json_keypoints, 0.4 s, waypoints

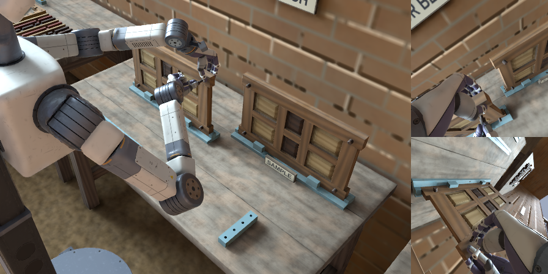R 608 -75 270, 99 -6 -15, -1 90 -43, 0, tips 15 41 123, 24 52 125, 6 50 124, -10 40 62, -21 40 56. L 664 -96 285, -1 -14 -99, -100 7 0, 21, tips 15 -30 124, 21 -66 126, 4 -66 126, -13 -66 122, -27 -65 110. Base. Camera -274 -920 1098, 56 50 -66, 67 -74 1
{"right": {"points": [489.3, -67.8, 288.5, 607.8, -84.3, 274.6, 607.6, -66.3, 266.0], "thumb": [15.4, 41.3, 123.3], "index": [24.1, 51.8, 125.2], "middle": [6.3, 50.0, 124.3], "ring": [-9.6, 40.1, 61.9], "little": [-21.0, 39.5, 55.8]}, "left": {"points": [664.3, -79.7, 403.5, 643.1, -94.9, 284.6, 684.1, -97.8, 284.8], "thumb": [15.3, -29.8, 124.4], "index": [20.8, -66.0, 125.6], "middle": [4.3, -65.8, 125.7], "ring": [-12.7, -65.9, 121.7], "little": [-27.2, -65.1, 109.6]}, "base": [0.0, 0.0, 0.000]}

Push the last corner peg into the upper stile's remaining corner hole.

{"right": {"points": [506.4, -70.6, 289.2, 624.9, -88.0, 276.4, 624.9, -69.6, 267.6], "thumb": [16.3, 50.1, 120.4], "index": [22.1, 46.8, 123.7], "middle": [5.9, 46.5, 122.8], "ring": [-9.6, 41.0, 59.5], "little": [-21.1, 40.7, 53.4]}, "left": {"points": [657.9, -82.2, 401.3, 643.8, -98.0, 282.5, 670.7, -99.8, 282.6], "thumb": [16.3, -41.4, 120.5], "index": [20.8, -57.6, 123.5], "middle": [4.6, -57.1, 122.7], "ring": [-12.2, -62.4, 121.3], "little": [-26.7, -61.9, 108.9]}, "base": [0.0, 0.7, 0.000]}
